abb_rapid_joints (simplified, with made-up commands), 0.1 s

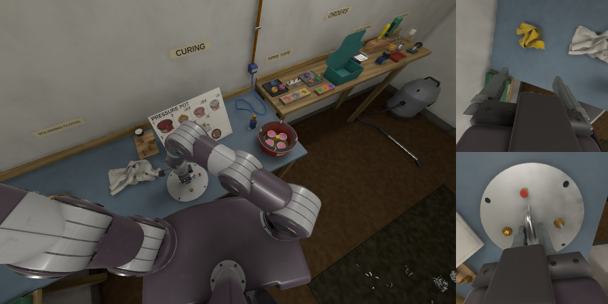R joints -47 77 -5 87 0 21 122, 369 137 34, 0 0 -100, -96 -27 0, 26. L joints 65 13 -5 131 0 10 -50, 232 562 377, 21 46 -86, 30 -87 -39, 94. Torso joints 823. Base. Camera 7 -10 882, 49 -10 -87, -20 -98 0
T_ROB_R: MoveAbsJ [-46.5,77.0,-5.2,87.1,-0.4,20.9,121.6], v10, fine, tool0;
T_ROB_R: g_MoveTo 26.1;
T_ROB_L: MoveAbsJ [65.3,13.1,-5.2,131.4,-0.3,10.1,-50.1], v10, fine, tool0;
T_ROB_L: g_MoveTo 94.0;
Set_torso [822.7];
Set_base [0.0,0.0,0.0];

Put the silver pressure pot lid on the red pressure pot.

T_ROB_R: g_MoveTo 1.3;
Set_base [-0.1,0.0,0.0];
